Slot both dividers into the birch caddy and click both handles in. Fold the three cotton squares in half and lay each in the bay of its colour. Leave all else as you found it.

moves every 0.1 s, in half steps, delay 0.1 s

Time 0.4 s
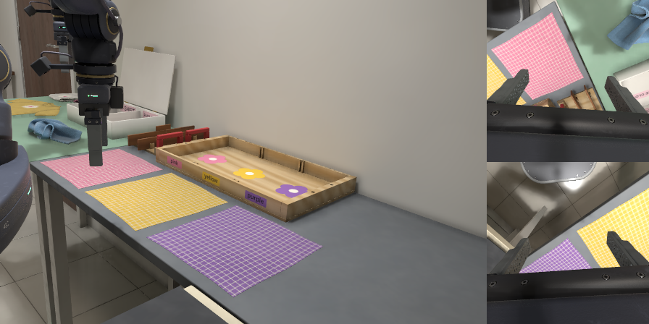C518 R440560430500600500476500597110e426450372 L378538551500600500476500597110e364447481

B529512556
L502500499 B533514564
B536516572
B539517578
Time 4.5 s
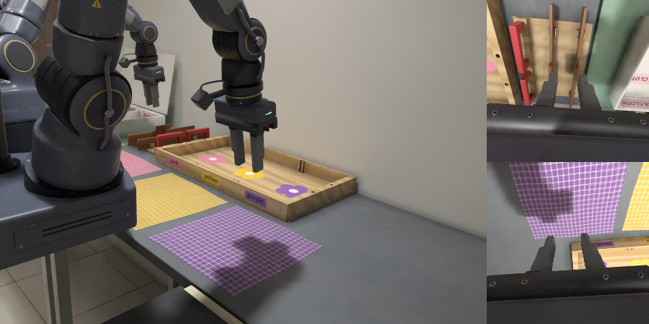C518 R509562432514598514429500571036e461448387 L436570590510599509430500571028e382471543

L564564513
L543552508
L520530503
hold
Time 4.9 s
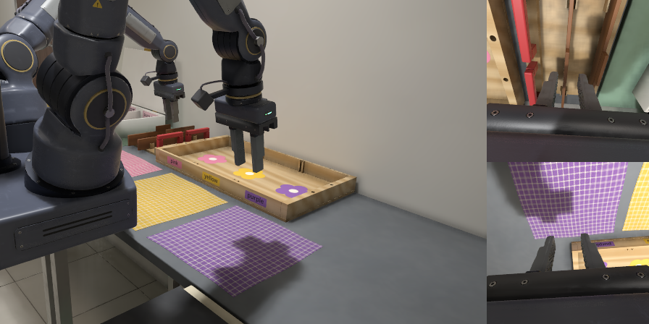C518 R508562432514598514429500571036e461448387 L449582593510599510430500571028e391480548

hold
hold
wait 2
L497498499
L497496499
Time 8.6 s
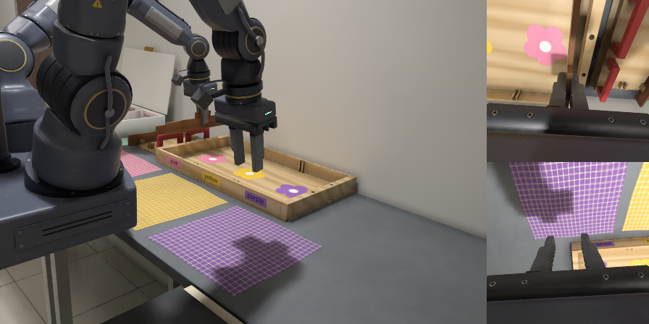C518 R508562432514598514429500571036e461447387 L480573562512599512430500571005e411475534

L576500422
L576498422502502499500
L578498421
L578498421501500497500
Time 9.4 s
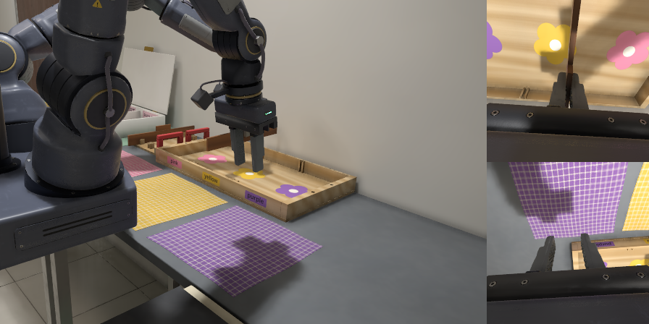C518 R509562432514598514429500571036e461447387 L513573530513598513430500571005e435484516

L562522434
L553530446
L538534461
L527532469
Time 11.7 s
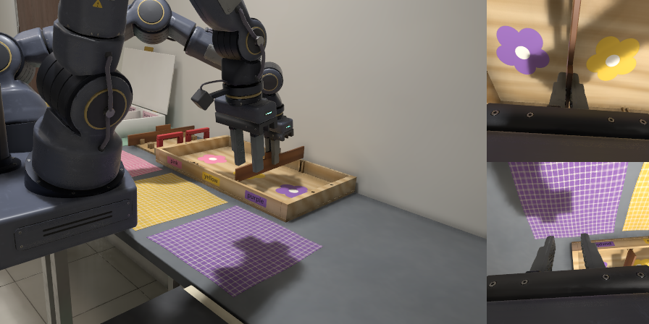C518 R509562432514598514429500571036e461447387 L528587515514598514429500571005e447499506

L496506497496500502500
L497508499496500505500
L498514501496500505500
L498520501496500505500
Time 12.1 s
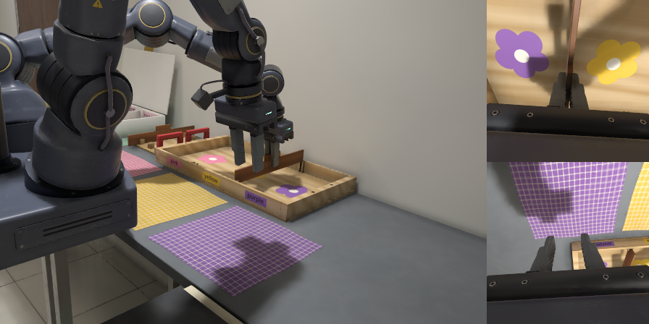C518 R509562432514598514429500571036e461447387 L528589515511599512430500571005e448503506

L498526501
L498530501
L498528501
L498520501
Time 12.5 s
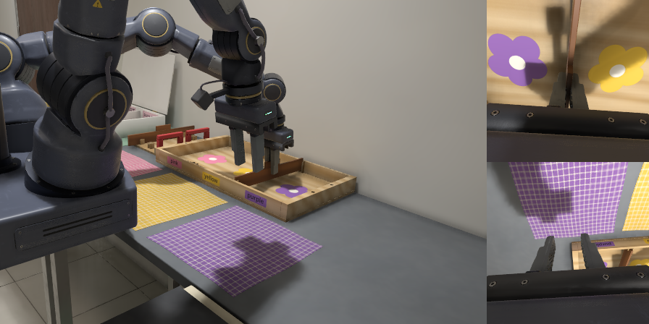C518 R509562432514598514429500571036e461447387 L528595515510599510429500571005e449507506

L498510501
hold
hold
L498504501500500500523
hold
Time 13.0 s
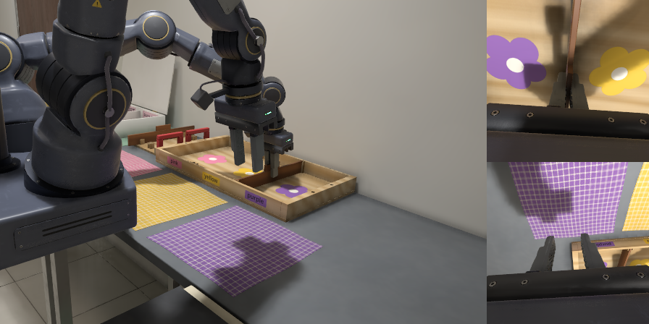C518 R508562432514598514429500571036e461447387 L528596515510599510429500571005e450508506

hold
hold
hold
hold
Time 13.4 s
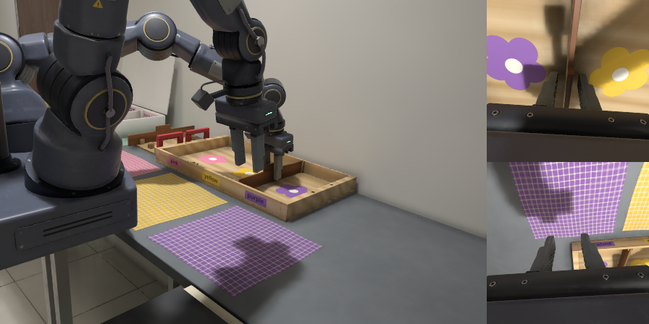C518 R509562432514598514429500571036e461447387 L528597515510599510429500571028e450509506

L497494499
L497472499
L496442500
L490414508
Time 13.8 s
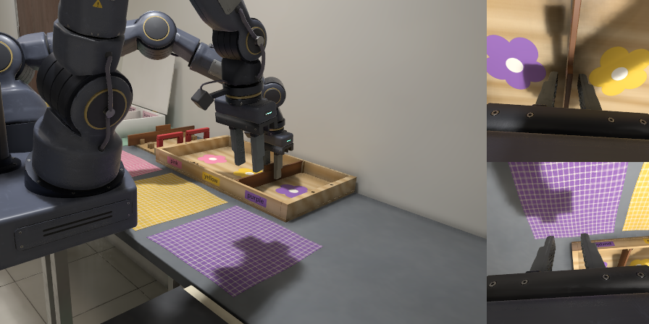C518 R509562432514598514429500571036e461447387 L528593515510599511429500571028e449505506

L478404519
L455428543
L431458565
L418488579500500500500e440446565
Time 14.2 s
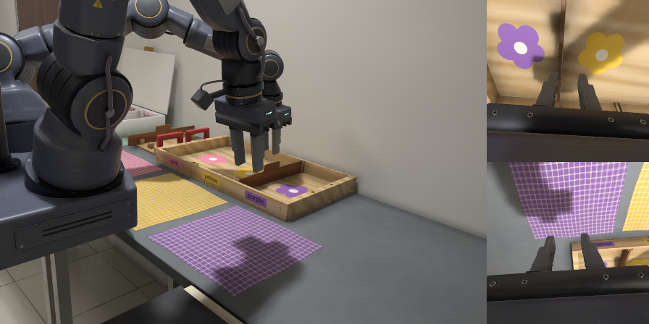C518 R509562432514598514429500571036e461447387 L522578521510599511429500571028e441491512

L414494584
L414498581
L416498580
L414500581
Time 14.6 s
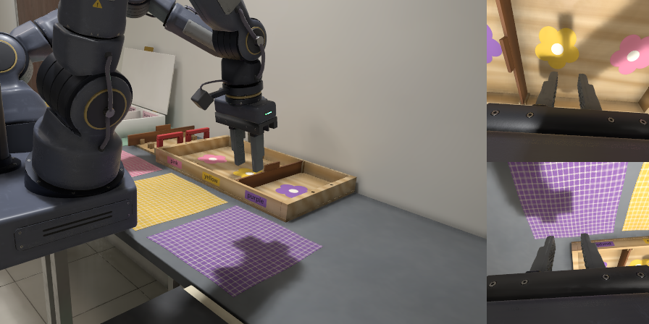C518 R508562432514598514429500571036e461448387 L505577537511599511430500571028e428482524

L414498581
L416498580
L415498583
L414500581
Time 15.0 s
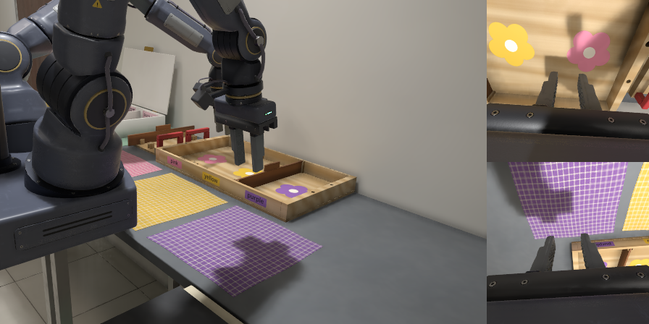C518 R508562432514598514429500571036e461448387 L489577554511599511430500571028e416477532

L415498583
L416498580e437498539
L416498580
L414500581
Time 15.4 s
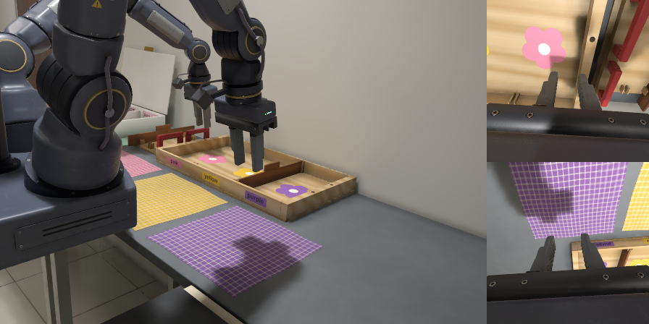C518 R508562432514598514429500571036e461448387 L472577571511599510430500571028e403476540

L415498583
L417498582
L414500581
L420508578
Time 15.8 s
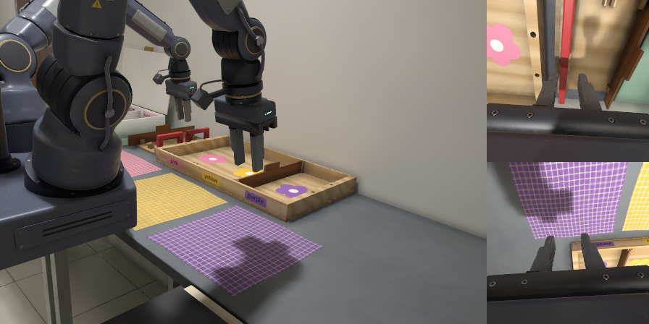C518 R508562432514598514429500571036e461448387 L454577588511599510430500571028e391477546

L424516574
L435526561
L453526544
L476516522
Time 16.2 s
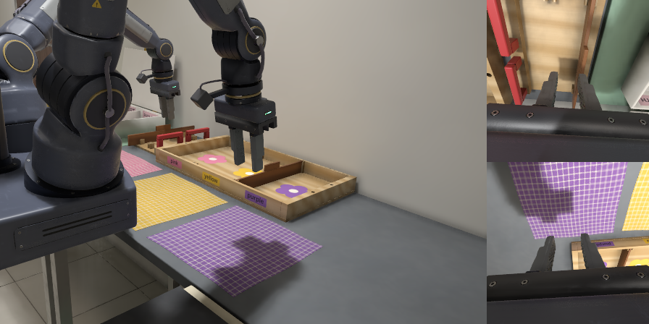C518 R508562432514598514429500571036e461448387 L441580601511599510430500571028e386481549

L490506508
hold
hold
hold
hold
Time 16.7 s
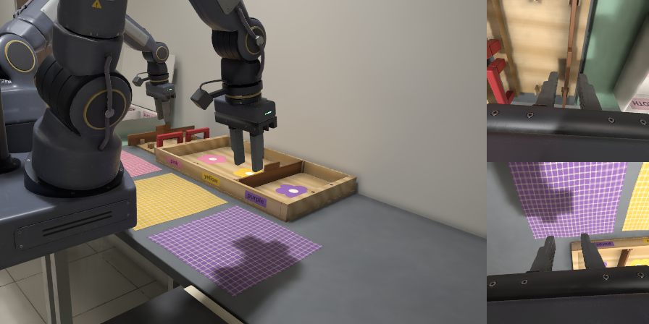C518 R508562432514598514429500571036e461448387 L438582604510599510430500571028e385483551

L501498497
hold
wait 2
L499514498
L499530498
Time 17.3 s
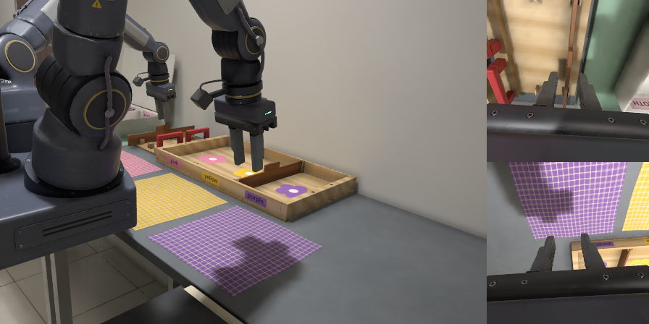C518 R508562432514598514429500571036e461448387 L438583604510599511430500571028e385483551

L499544498
L499546498
L499542498
L497538499502500499472
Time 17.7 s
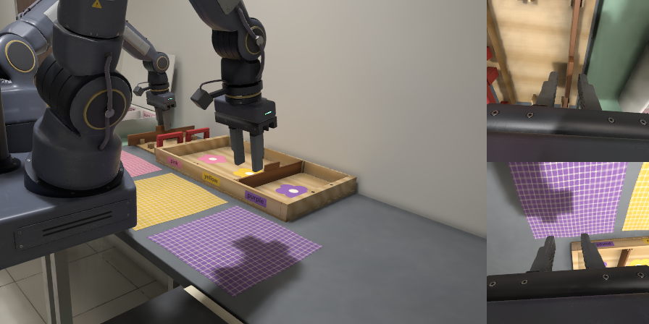C518 R508562432514598514429500571036e461448387 L438591603510599510430500571028e387486553

L497522499
L499510498
hold
hold
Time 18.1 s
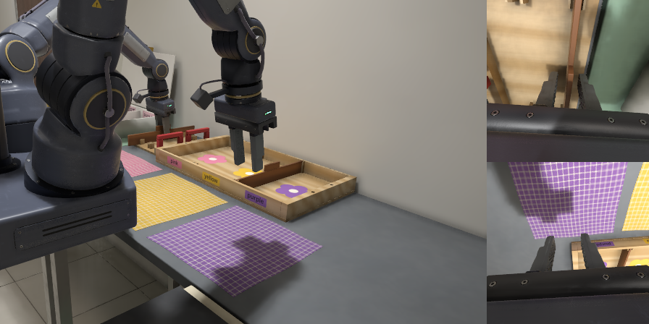C518 R508562432514598514429500571036e461448387 L438596604511599511430500571018e388489554

hold
hold
hold
hold
L499474498
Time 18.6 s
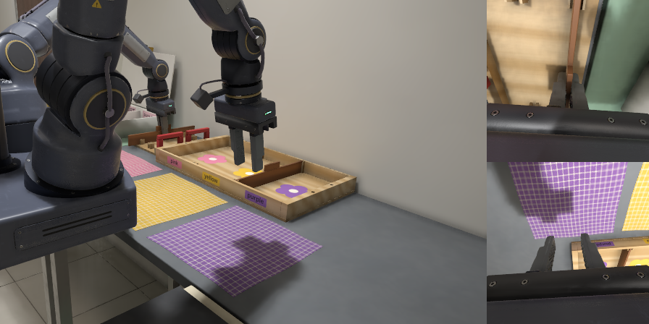C518 R508562432514598514429500571036e461448387 L438596604511599511430500571005e388489554

L499446498
L501416497e477460483
L505404493e480456479
L522416474
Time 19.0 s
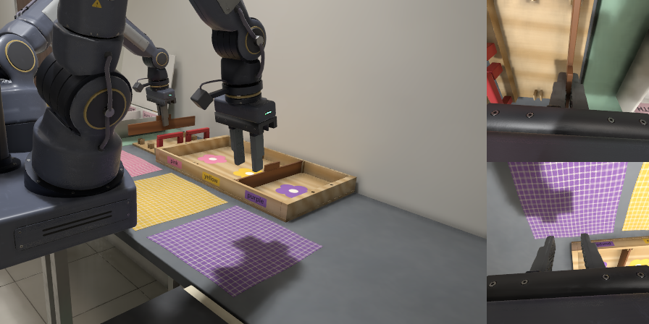C518 R508562432514598514429500571036e461447387 L439582603511599511430500571005e384482551

L548438451
L567468431499500498500
L573488426501500497500
L577498424
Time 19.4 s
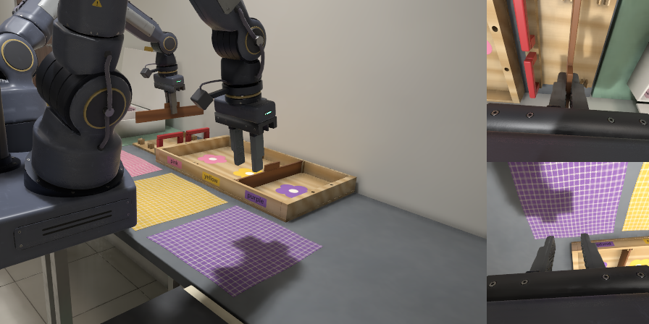C518 R508562432514598514429500571036e462447387 L451574591512599511429500571005e389476545

L577498424
L578498421502500499500
L578498421
L576498422501500497500
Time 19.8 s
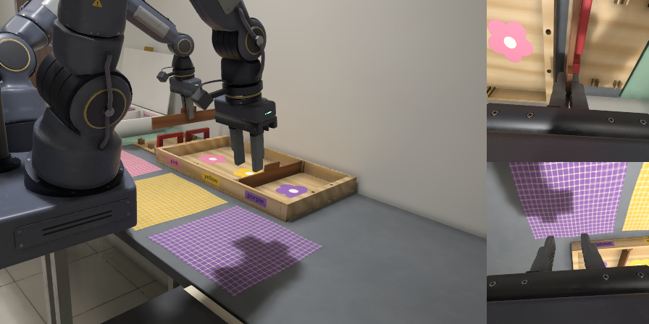C518 R508562432514598514429500571036e462447387 L465574578512598512429500571005e397474541

L578498421501500497500
L576500422
L577500424502500499500
L574504427e555516472
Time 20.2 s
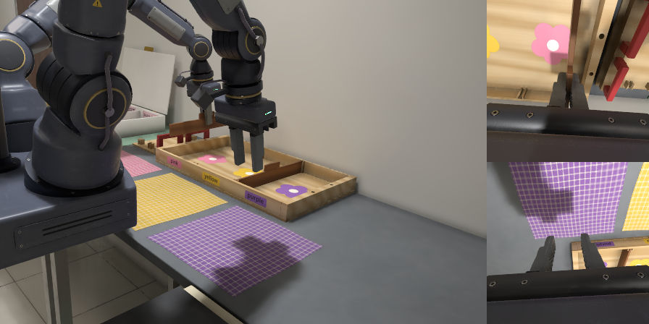C518 R508562432514598514429500571036e461447387 L483574560513598513429500571005e412474533

L571510429501500497500
L563522436
L549530448
L536534462502502499500
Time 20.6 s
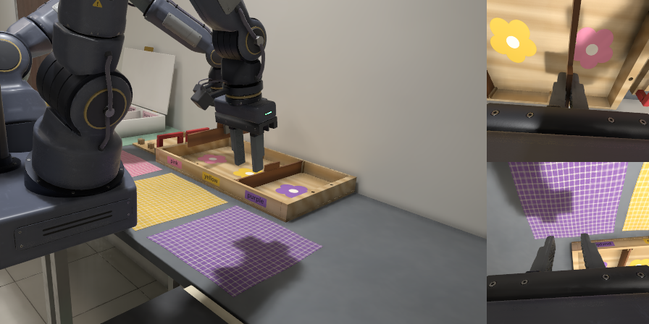C518 R508562432514598514429500571036e461447387 L495577548514598514429500571005e420478529

L529532470
L514520483
L503506494
hold
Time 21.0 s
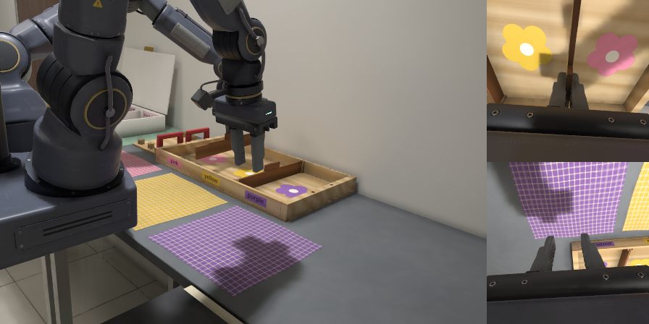C518 R508562432514598514429500571036e461447387 L500583543514598514430500571005e427482526

hold
hold
hold
L496498502
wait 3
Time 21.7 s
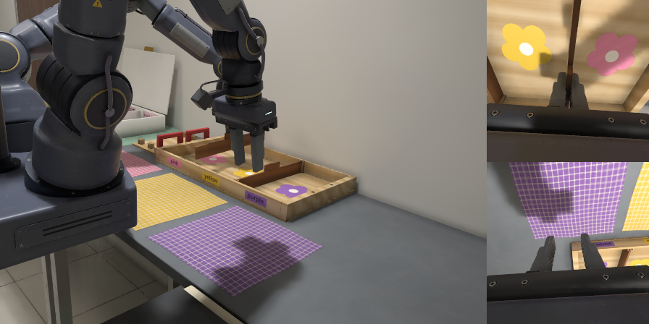C518 R508562432514598514429500571036e461447387 L500583544514598514430500571005e427482526

L498504501500498500500
L496510502502498499500
L496512500
L497510499
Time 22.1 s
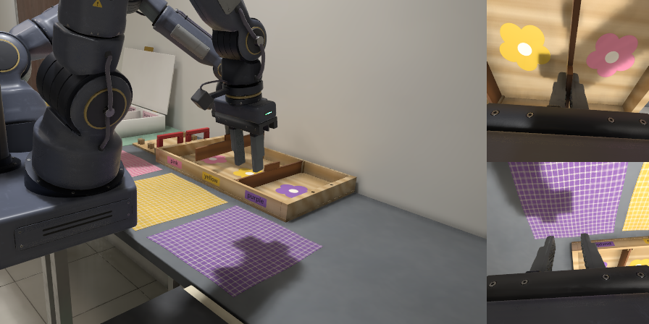C518 R509562432514598514429500571036e461447387 L500584544514598515429500571005e427483526

L496510497
L495510498
L494508497
L494508497
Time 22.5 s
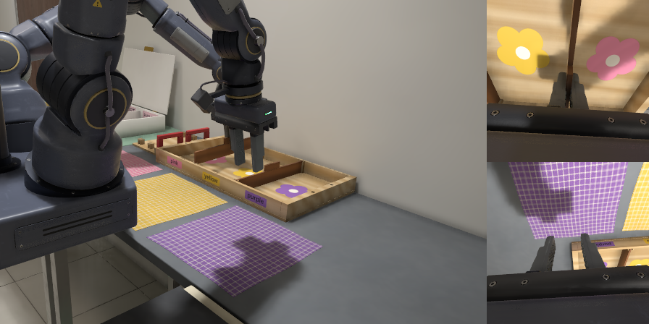C518 R508562432514598514429500571036e461447387 L500587544514598515429500571005e428483526

L495508496496500502500
L496508497495500503500
L497514499494498506500
L497522499
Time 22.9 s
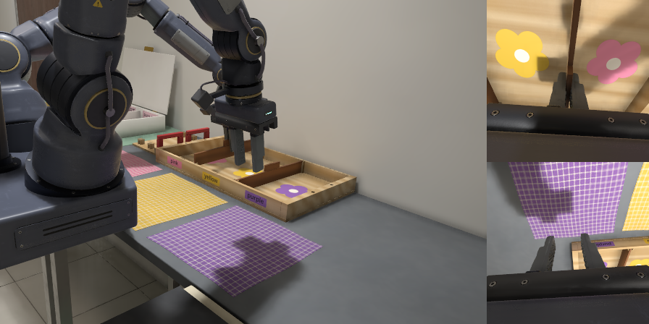C518 R509562432514598514429500571036e461447387 L499589543512598512429500571005e429486527

L499528498
L499530498498500501500
L499528498
L498522501
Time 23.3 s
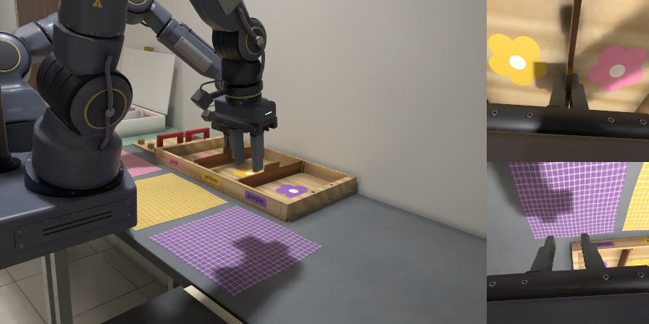C518 R508562432514598514429500571036e461447387 L500595543511599511429500571005e431490528

L498512501
hold
hold
L498504501502500499523
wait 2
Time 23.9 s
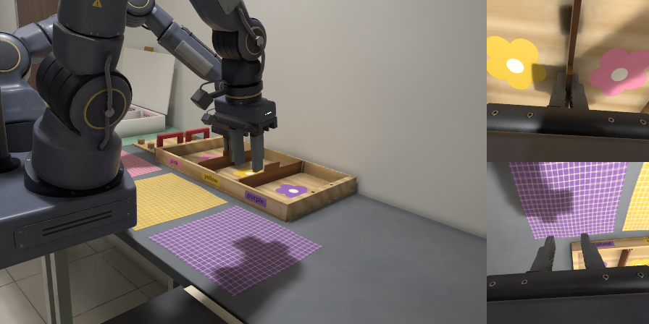C518 R508562432514598514429500571036e462447387 L500596543511599511429500571005e431491528

hold
hold
hold
L497496499
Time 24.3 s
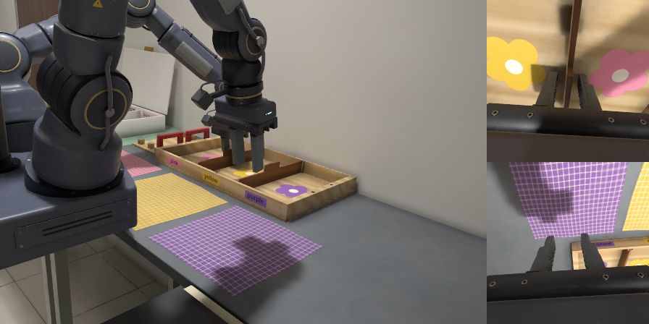C518 R509562432514598514429500571036e461447387 L500597544511599511429500571028e432491528

hold
L497492499
L498470501
L498444501500500500508
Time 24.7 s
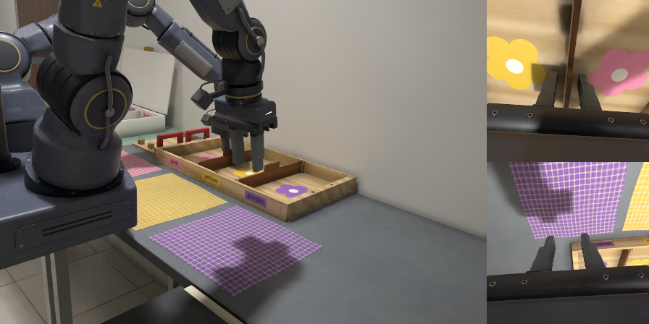C518 R509562432514598514429500571036e461447387 L499595544511599512429500571028e431490527

L493414508
L484406520
L466428550e450468525
L448462581
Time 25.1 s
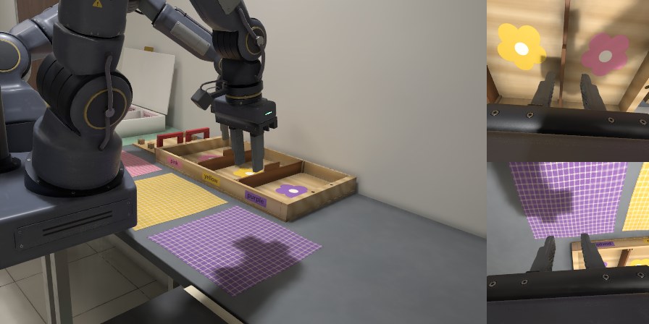C518 R508562432514598514429500571036e461447387 L498579546511599512429500571036e426482527

L437490598498500501500
L437496598
L434498600
L436498596
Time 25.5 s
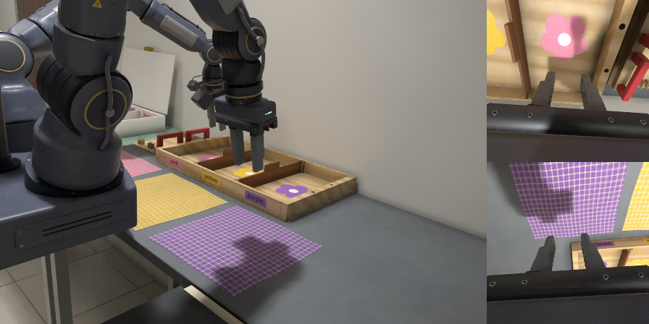C518 R508562432514598514429500571036e461447387 L486577566511599511429500571036e415481536

L437502598
L440504594
L448508581
L461508558
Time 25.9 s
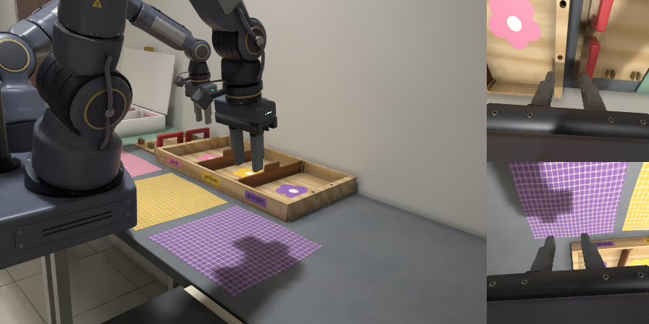C518 R508562432514598514429500571036e461447387 L473577586511599511429500571036e407483544

L478506530
hold
hold
hold
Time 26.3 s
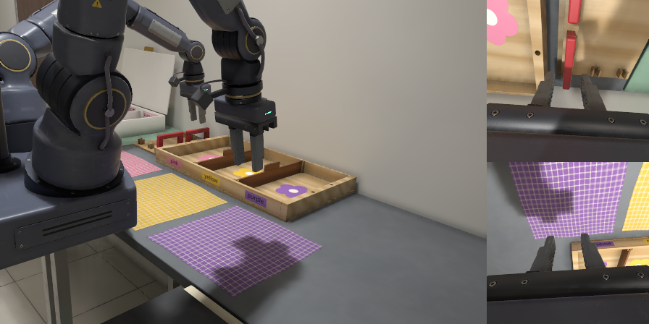C518 R508562432514598514429500571036e461447387 L469579591511599511429500571036e404486547

hold
hold
L501498497
hold
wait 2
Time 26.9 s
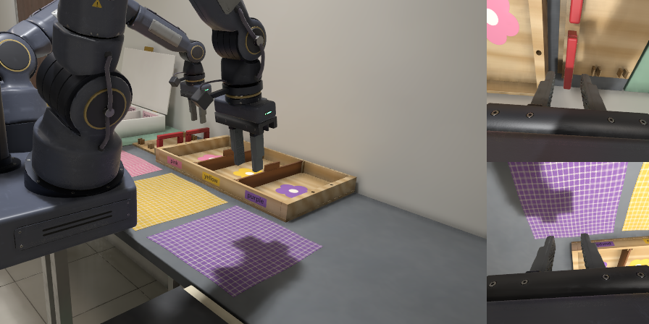C518 R508562432514598514429500571036e461447387 L470579591511599511429500571036e404486546

L498522501
L498546501498502501500
L496558502
L496552502500500500464
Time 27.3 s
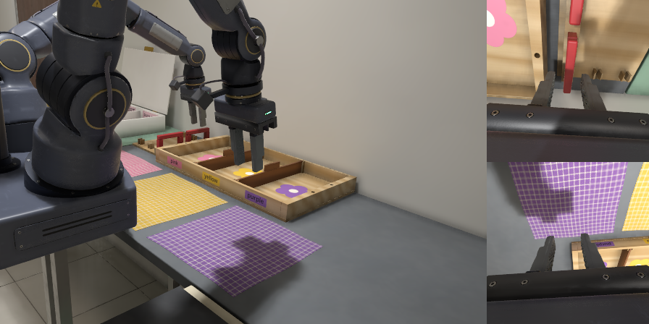C518 R508562432514598514429500571036e461447387 L470583591511599510430500571036e405488547

L498534501
L497514499500500500500
hold
hold
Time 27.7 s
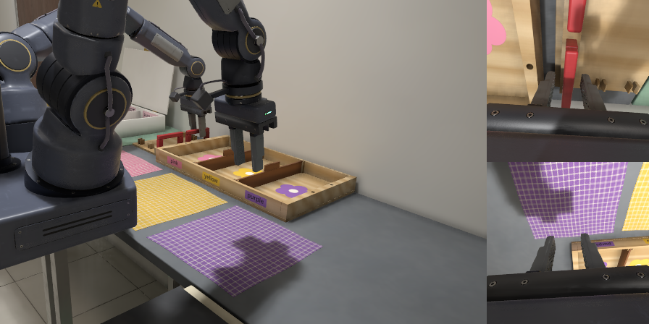C518 R508562432514598514429500571036e461447387 L470591592510599510430500571036e407493549

L499498498
hold
hold
hold
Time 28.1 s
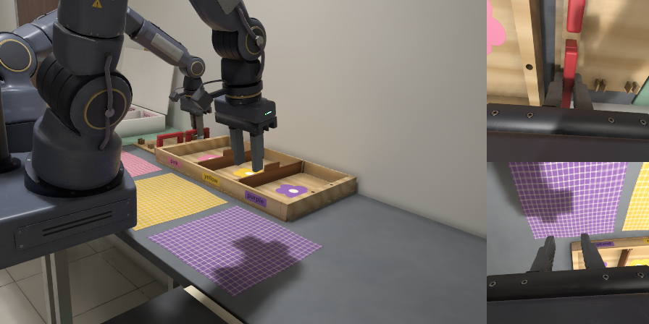C518 R508562432514598514429500571036e461447387 L470591592510599510430500571013e407493549

L499474498
L498448496e485476494
L499424482e481458485
L498424462e481448478
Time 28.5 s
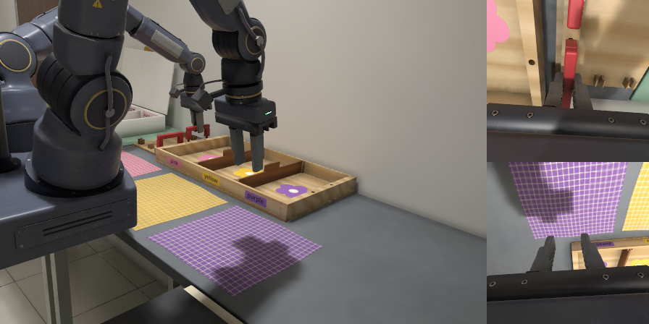C518 R508562432514598514429500571036e461448387 L469584591511599510430500571013e404488547

L500452434
L500490416
L499516423500498500500
L499520444
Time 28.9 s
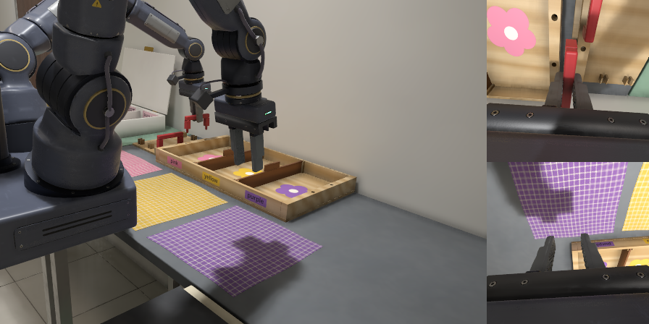C518 R508562432514598514429500571036e461447387 L470577580511599510430500571013e403480543

L498514467500500500500
hold
hold
hold
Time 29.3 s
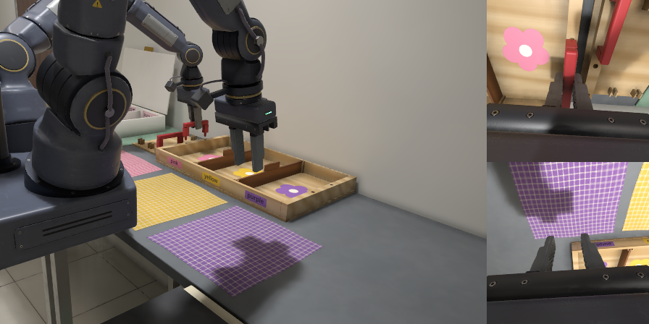C518 R508562432514598514429500571036e461447387 L470580572510599511430500571013e404477541

L500500500
hold
L499506503
L498512505499500498500
L499516503
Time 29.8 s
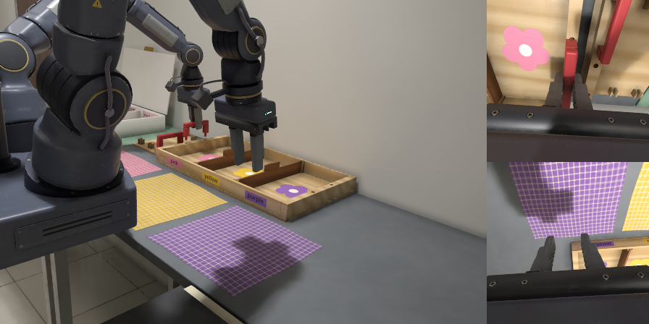C518 R508562432514598514429500571036e461447387 L470581573511599511430500571013e404479541

L500516500
L499516498
L497520499
L497528499
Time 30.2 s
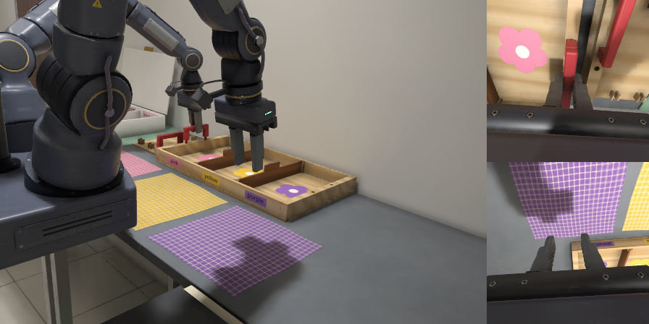C518 R508562432514598514429500571036e461447387 L470584573511599510430501571013e405481542

L497532499
L499538498
L500550500
L497552499
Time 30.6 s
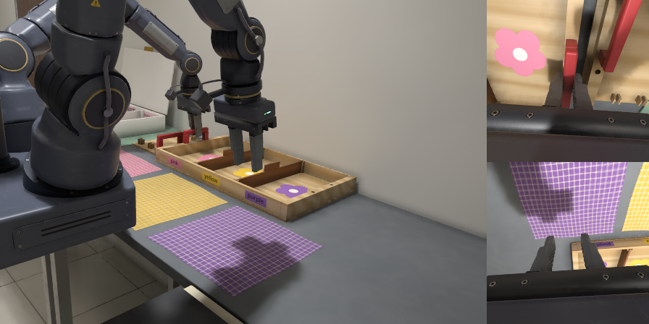C518 R508562432514598514429500571036e462447387 L470586573512599511430500571013e406482543

L497548499
L502502504500500500500
hold
hold
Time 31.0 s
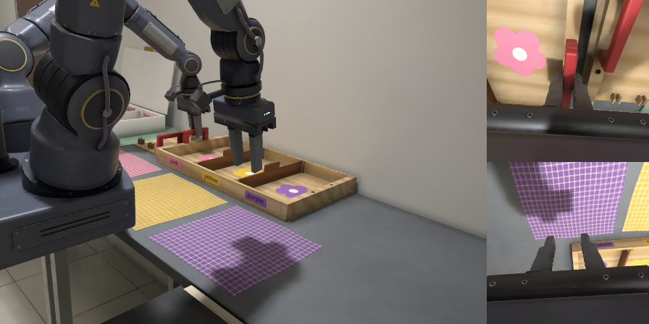C518 R508562432514598514429500571036e462447387 L470586573512599512430500571013e406481542

hold
hold
L500502500
L500500500
